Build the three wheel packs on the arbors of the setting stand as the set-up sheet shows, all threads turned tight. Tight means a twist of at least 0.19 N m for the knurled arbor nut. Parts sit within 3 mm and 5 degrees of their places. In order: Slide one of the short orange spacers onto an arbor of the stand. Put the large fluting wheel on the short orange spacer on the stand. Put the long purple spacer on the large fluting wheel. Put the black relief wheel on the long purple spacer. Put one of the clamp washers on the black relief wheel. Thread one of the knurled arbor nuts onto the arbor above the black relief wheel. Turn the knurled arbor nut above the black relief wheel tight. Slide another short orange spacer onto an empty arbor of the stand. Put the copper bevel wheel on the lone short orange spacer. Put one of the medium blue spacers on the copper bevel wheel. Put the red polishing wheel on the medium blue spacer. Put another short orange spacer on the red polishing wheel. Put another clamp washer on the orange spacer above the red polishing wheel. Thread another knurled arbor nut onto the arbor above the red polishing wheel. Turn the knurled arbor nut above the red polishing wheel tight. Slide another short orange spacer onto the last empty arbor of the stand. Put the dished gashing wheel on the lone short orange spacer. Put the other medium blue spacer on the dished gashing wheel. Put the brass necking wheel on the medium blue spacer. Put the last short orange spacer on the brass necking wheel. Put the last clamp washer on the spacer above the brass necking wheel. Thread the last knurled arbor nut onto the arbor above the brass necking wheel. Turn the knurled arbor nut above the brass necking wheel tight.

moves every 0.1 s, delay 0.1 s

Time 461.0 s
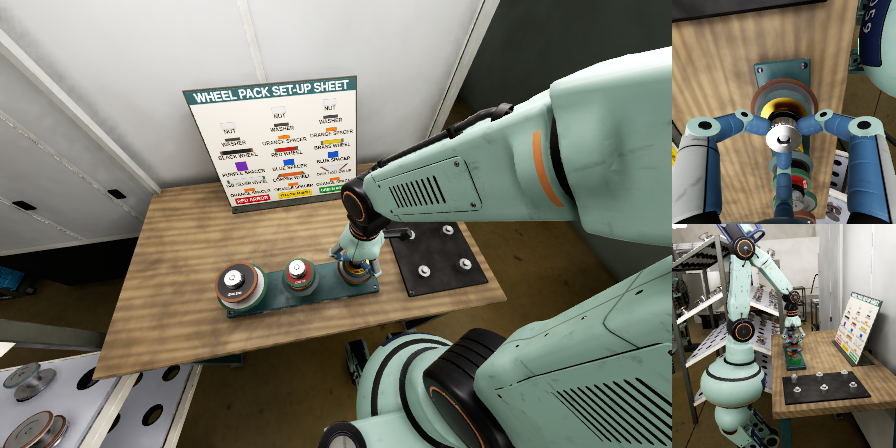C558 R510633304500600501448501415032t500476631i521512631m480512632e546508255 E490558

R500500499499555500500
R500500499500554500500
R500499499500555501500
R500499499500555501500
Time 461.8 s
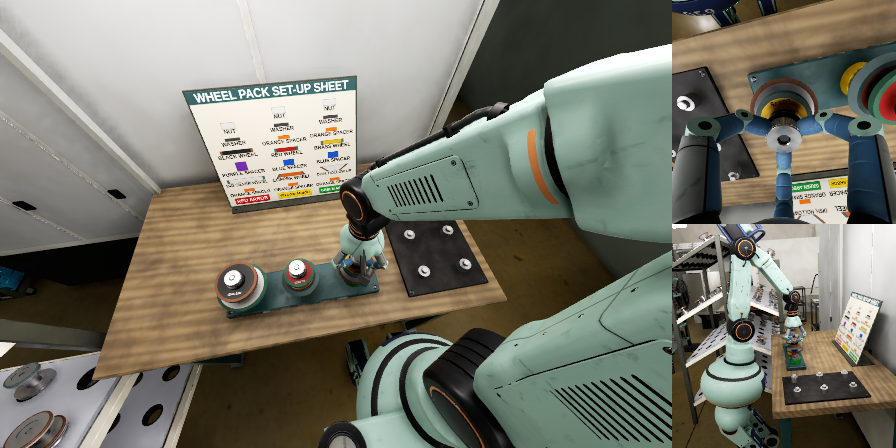C558 R510633304501600500421500561032t500476631i521512632m480512632e545508255 E490558

R500500499500554501500
R499500499500554501500
R499499499500554501500
R499499499500555501500
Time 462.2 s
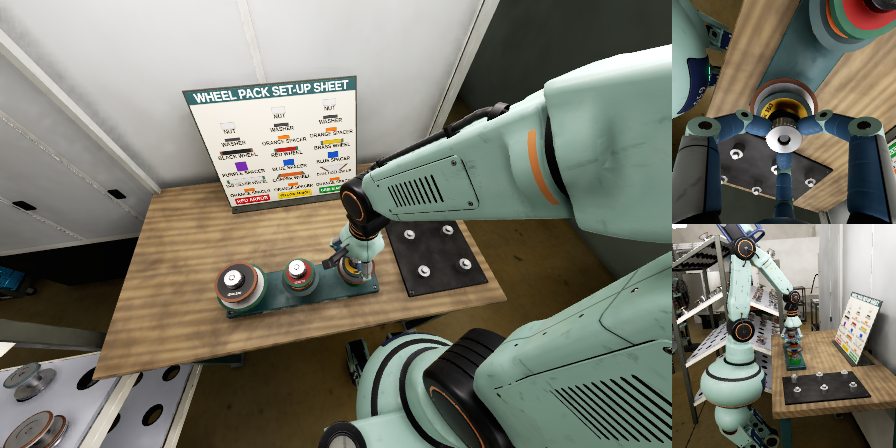C558 R510633304500600500491500600032t500476631i521512632m480512632e545508255 E490558

R499500499500555501500
R499500499500555501500
R499500500500555500500t500516491m522485481
R500500500500554500500
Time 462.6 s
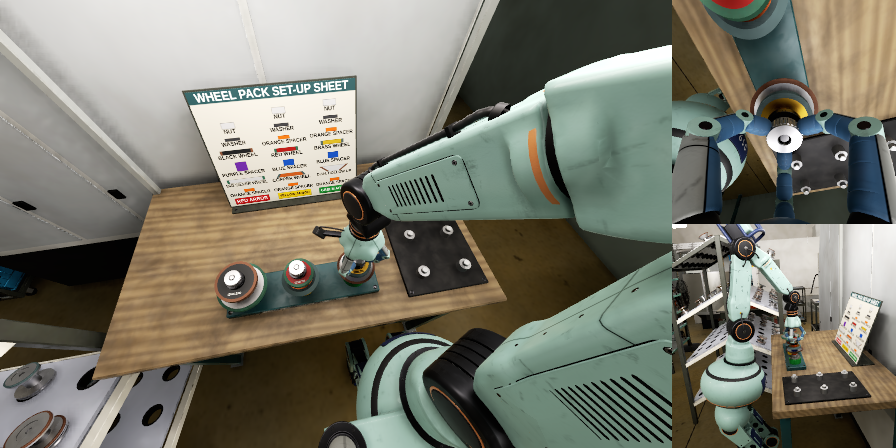C558 R510634304500600500568500573032t500476631i521512632m480512632e545508255 E490558

R500500499501555501500
R500500499501554501500
R500500500500554500500
R499500500500555500500
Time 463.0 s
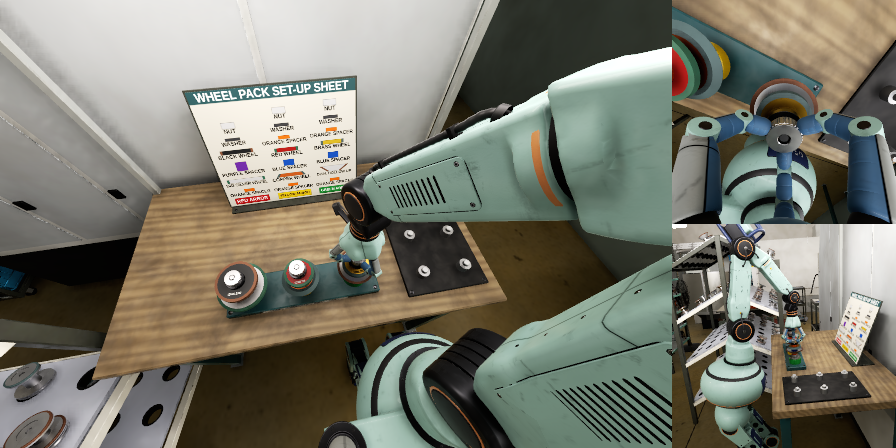C558 R510634304500600500600500499032t500476632i521512632m480512632e545508255 E490558

R499500500500554500500
R500500500500542500500
R500499500500520500500
hold
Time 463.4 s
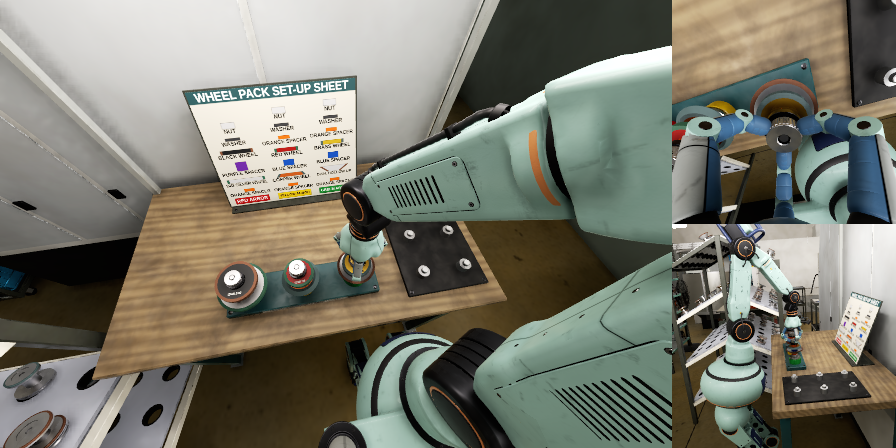C558 R510634304500600501577500436032t500476632i521512632m480512632e545508255 E490558

hold
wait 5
R499499500500499500500t500509496i487492492m512492492
R499499500500498500500t500499500i499500500m501500500
R499499500500497500500t500498500i502501500m498501500
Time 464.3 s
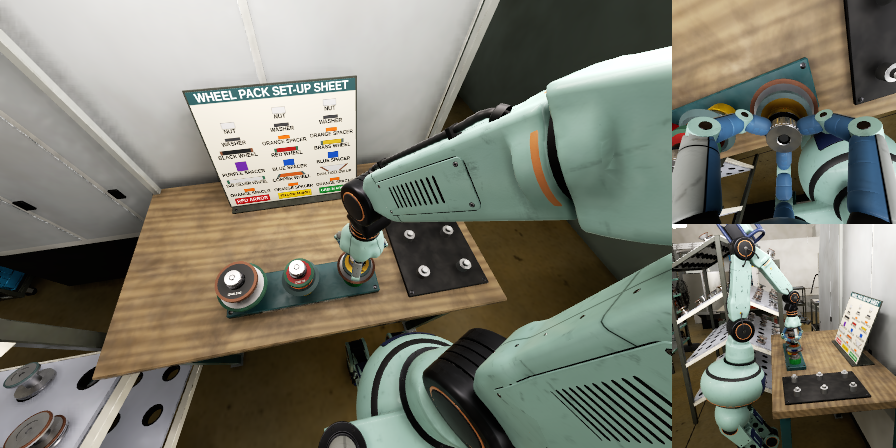C558 R510634304500600501576501436032t500476632i521512632m480512632e545508255 E490558

R499499500500493500500t500496500i503502500m497502500
R500499500500475499500t500496500i503501500m497502500
R500500500500456499500
R500500500500447500500m498501500
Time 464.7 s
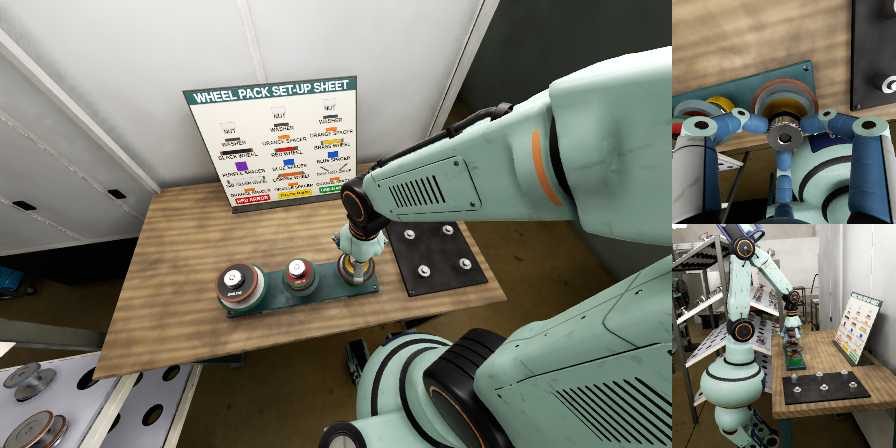C558 R510633304500600501587500451039t500472632i524514632m477513632e545508255 E490558

R500500500500446500500i501501500
R501500500501446499500
R500500500501445499500
R500500499500446500500
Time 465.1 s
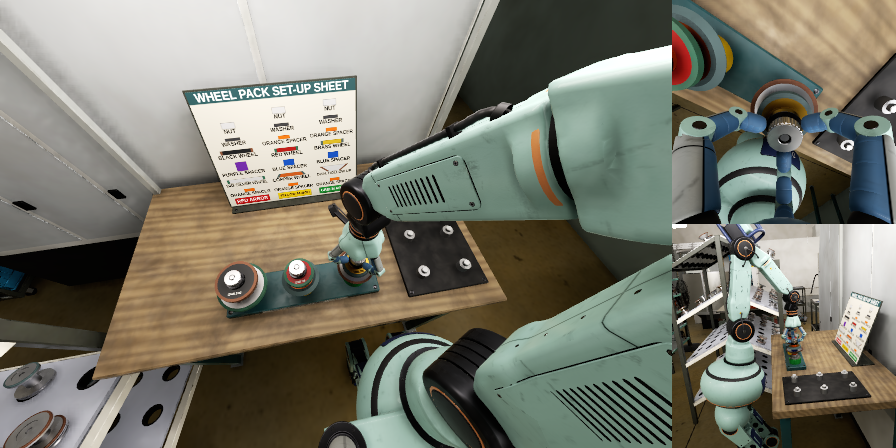C558 R510633304500600501595500530043t500470632i526515632m475514632e545508255 E490558

R500500500500447500500
R500500500500447499500
R500500500500445499500
R500500500500446500500
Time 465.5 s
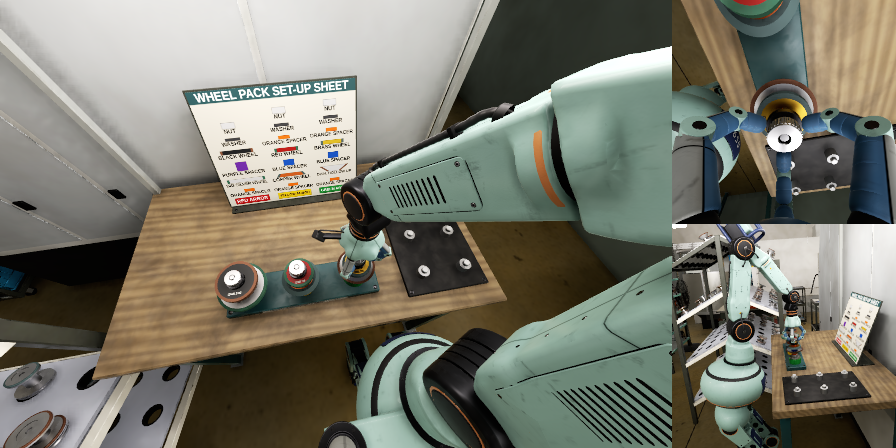C558 R510633304500600501543499590043t500470632i526515632m475514632e545508255 E490558

R500500500500446500500
R500500500501446499500
R500500500501446499500
R500500500500446499500
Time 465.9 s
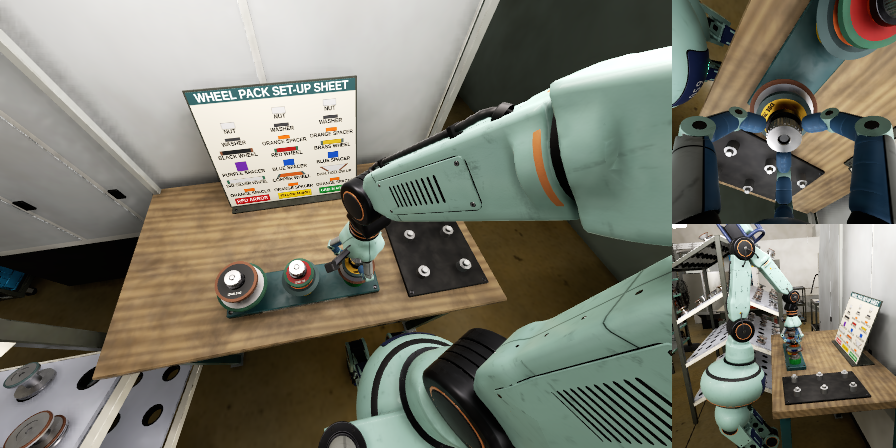C558 R510633304500600501462499593043t500470632i526515632m475514632e545508255 E490558

R500500500500447499500
R500500500500446500500
R500500500500446500500
R500500500500446499500
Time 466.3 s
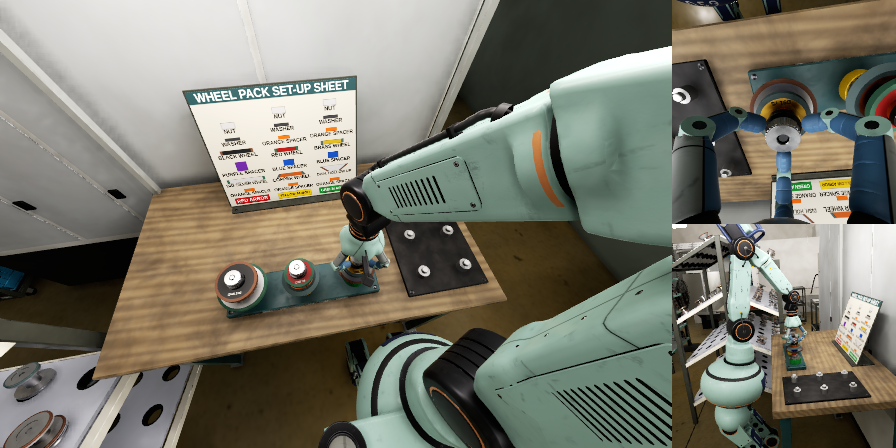C558 R510633304500600500406500535043t500470632i526515632m475514632e546508255 E490558

R500500500501446499500
R500500500501446500500
R500500500500446499500
R500500500500446499500
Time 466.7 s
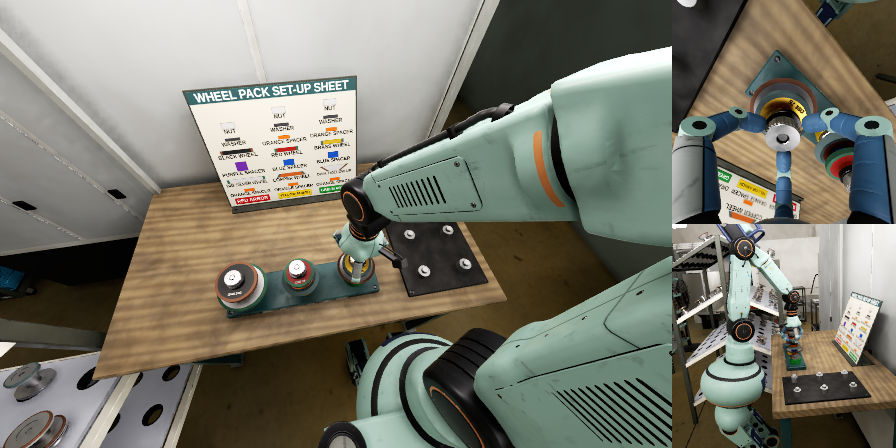C558 R510633304500600501411500455043t500470632i526515632m475514632e546508255 E490558

R500500500500446500500
R500500500501447500500
R500500500501447499500
R500500500500447499500
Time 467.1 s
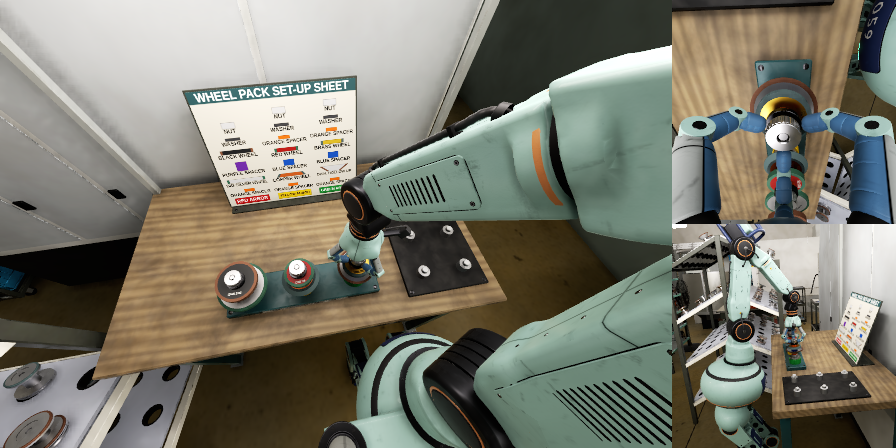C558 R510633304500600500473500404043t500470632i526515632m475514632e545508255 E490558

R500500500500450500500
R500500500500469500500
R500500500500489500500
hold
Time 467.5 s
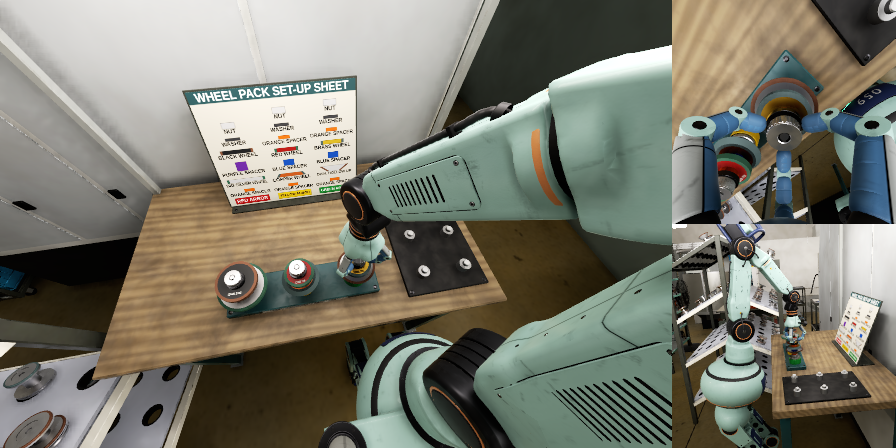C558 R510633304500600500538500408043t500470632i526515632m475514632e545508255 E490558

hold
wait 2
R501501500
hold
hold
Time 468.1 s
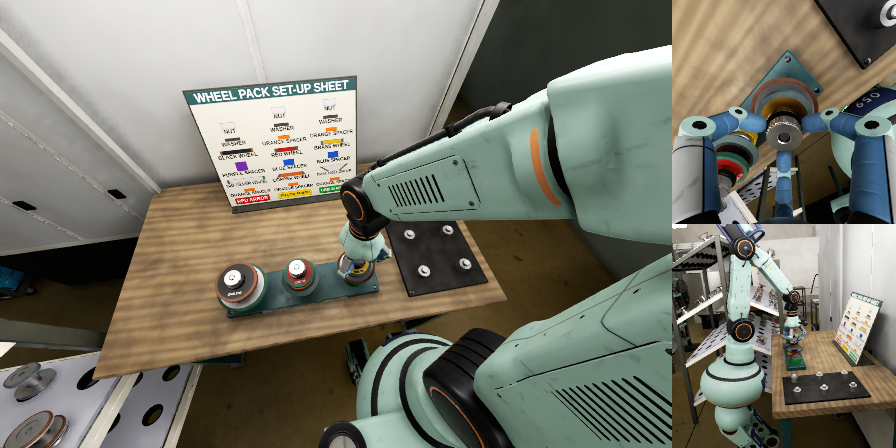C558 R510633304500600500540500408043t500470632i526515632m475514632e545508255 E490558

hold
Rt500506500i496498500m504498500
hold
Ri496498500m504498500
Rt500498500i496498500m504498500
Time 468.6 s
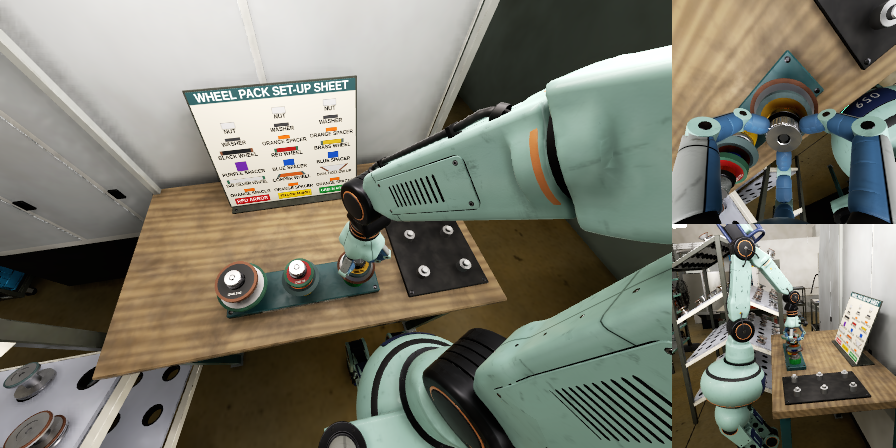C558 R510633304500600500540500408036t500475633i523513633m478513632e545508255 E490558

Rt500499500i499499500m501500500
Rt500507496i491494494m509495494
Rt500515492i482489487m518490487
Rt500518489i476486481m524487481
R500499500500512500500m523487482
R500499500500534500500
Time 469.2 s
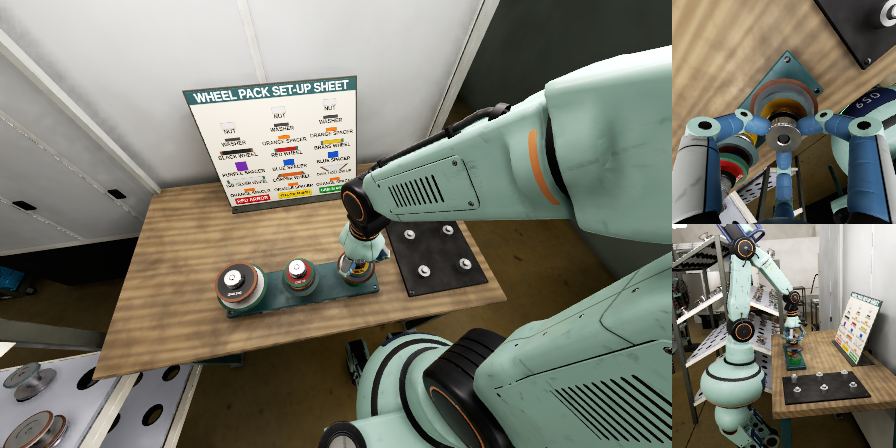C558 R510634304500600500540500408032t500476632i521512632m480512631e545508255 E490558

R500499500500550500500
R500500500500555501500
R500500500499555501500
R500499500499555501500
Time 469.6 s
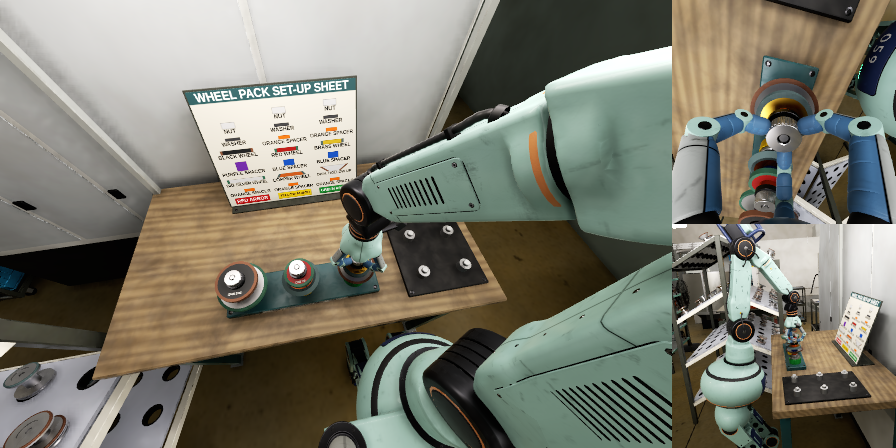C558 R510634304500600501476501403032t500476632i521512632m480512632e545508255 E490558

R500500499499554500500
R500500499500554501500
R500500499500554501500
R500500499499554501500
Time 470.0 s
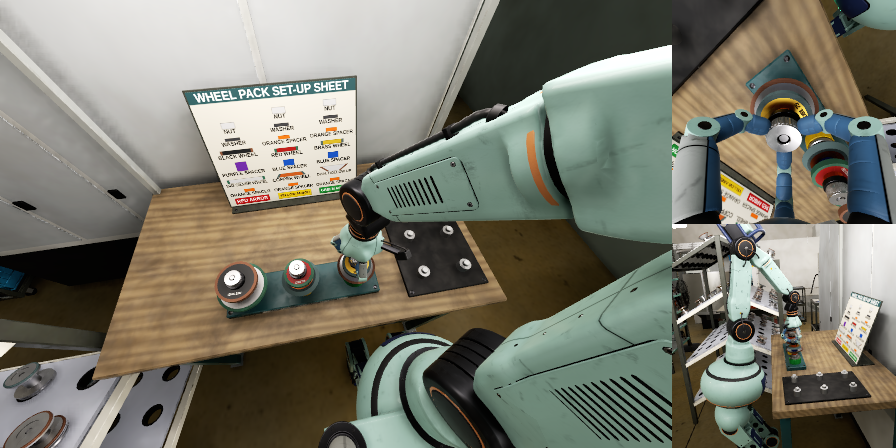C558 R510634304500600501412501453032t500476632i521512632m480512632e545508255 E490558

R500500499499555501500
R500500499500555501500
R500500499500554501500
R500500499500555501500
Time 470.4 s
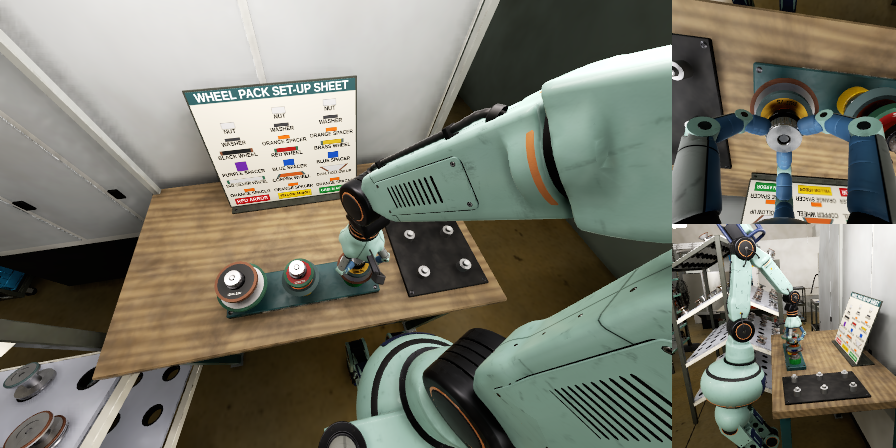C558 R510634304501600501406500533032t500476631i521512632m480512632e545508256 E490558

R499500499500555501500
R499500499500555501500
R499500499500555501500
R499500499500555501500
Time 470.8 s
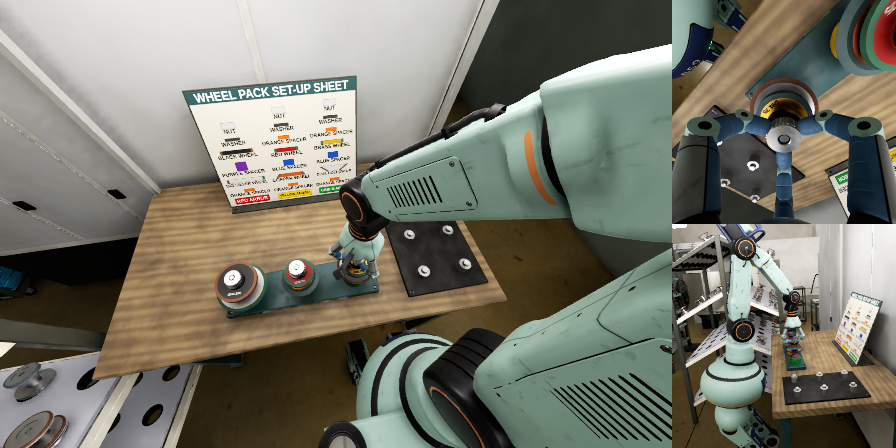C558 R510634304501600500461500592032t500476631i521512632m480512632e545508256 E490558

R499500499500555501500
R499500499500554501500
R499500499500554501500
R499500500501555501500
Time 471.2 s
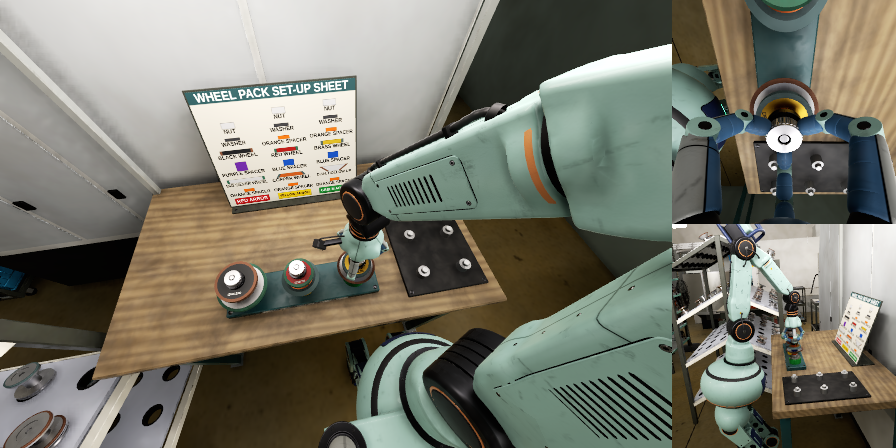C558 R510634304500600500542500591032t500476631i521512632m480512632e545508256 E490558

R499500500501554500500
R499500500500554500500i476487482
R499500500500555501500
R499500500500554501500
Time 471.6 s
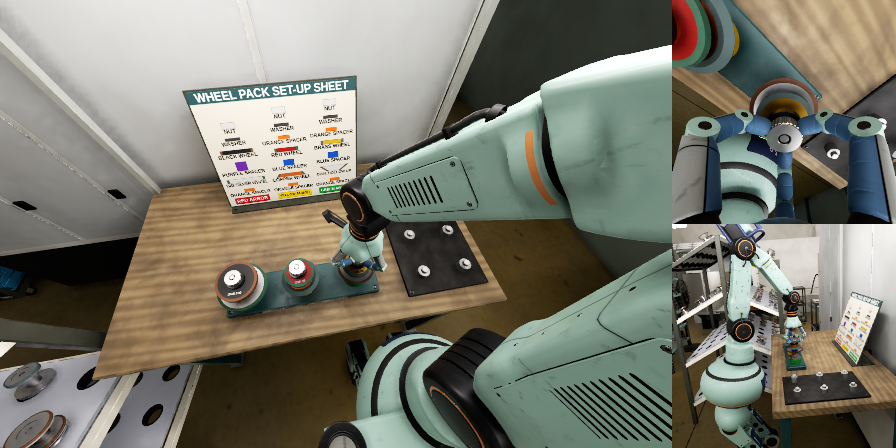C558 R510634304500600500596500529032t500476631i521512632m481512632e545508256 E490558

R499500500500555500500
R499500500500554500500
R500500500500542500500
R500500500500520500500
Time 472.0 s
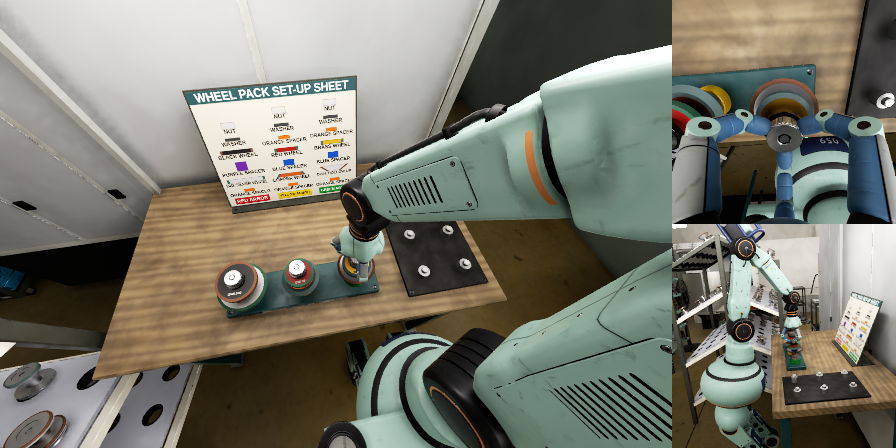C558 R510634304500600500586500449032t500476632i521512632m481512632e545508256 E490558

hold
hold
R500500500500499500500t500513492i480490487m517489488
R500500500500498500500t500505498i493496497m507496497
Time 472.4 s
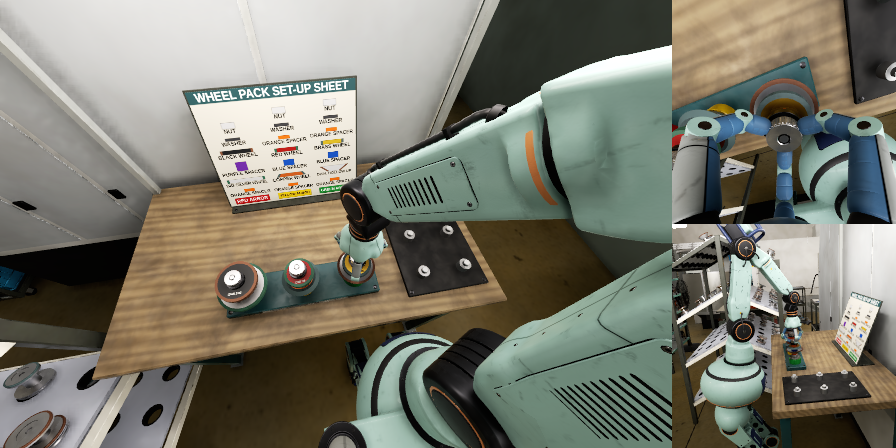C558 R510634304500600500576500435032t500476632i521512632m481512632e545508256 E490558

R500500500500497500500t500499500i501500500m500501500
R500500500500492500500t500497500i503501500m498502500
R500500500500474500500t500495500i504502500m496502500
R500500500501456500500m497502500
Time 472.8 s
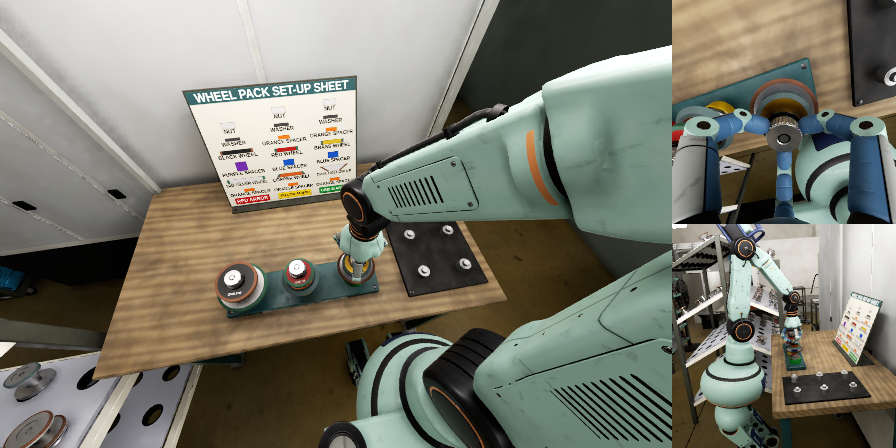C558 R510634304500600500580500440035t500474632i523513632m479513632e545508256 E490558

R500500500501448500500
R500500500500447499500m498501500
R500500500500445499500
R500500500500446500500
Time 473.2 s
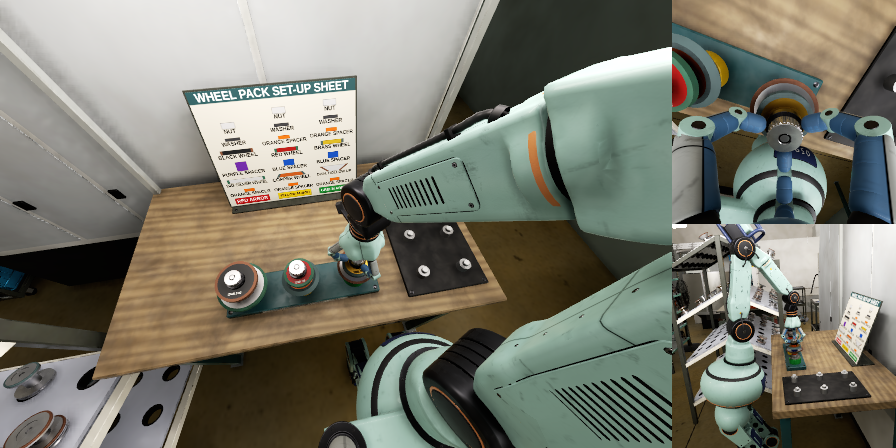C558 R510634304500600501600500510042t500470632i526515633m476515632e545508256 E490558

R500500500500446500500
R500500500501446499500
R500500500501446499500
R500500500500446500500
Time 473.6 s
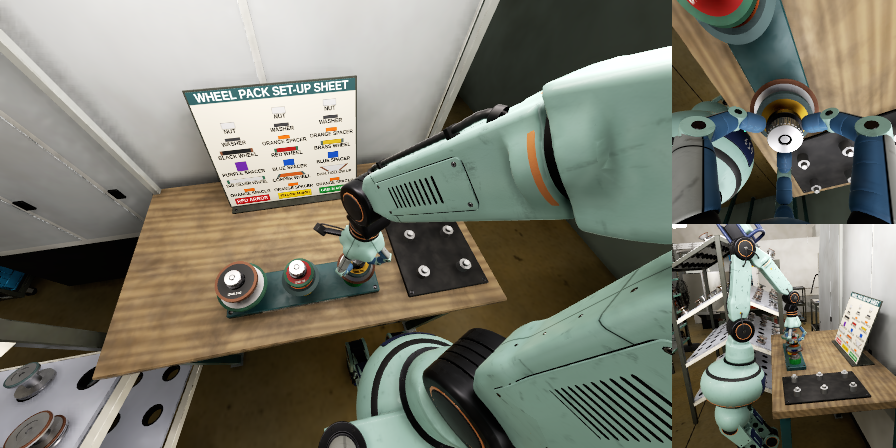C558 R510634304500600501560499580043t500470632i526515633m475515632e545508256 E490558

R500500501500446500500
R500500501500447499500
R500500500500447499500
R500500500500446500500
